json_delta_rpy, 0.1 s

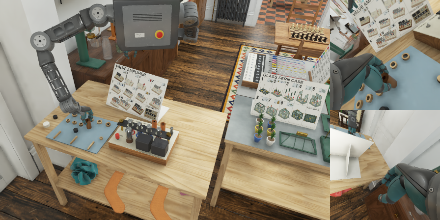R 378 76 1054, 0 -1 -100, -17 99 -1, 34, tips 15 22 125, 24 72 126, 7 71 126, -10 40 66. L -132 394 885, -1 1 -100, -86 51 1, 27, tips 15 -25 125, 24 -67 125, 6 -68 125, -10 -40 66. Base. Camera -1348 141 1936, 76 -15 -63, -17 -98 3

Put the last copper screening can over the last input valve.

{"left": {"grip": 0.13, "thumb": {"thumb_x": 0.5, "thumb_y": -6.6, "thumb_z": -1.9}, "middle": {"middle_x": 0.0, "middle_y": 0.9, "middle_z": -1.2}, "ring": {"ring_x": 0.0, "ring_y": 0.0, "ring_z": -1.1}}}
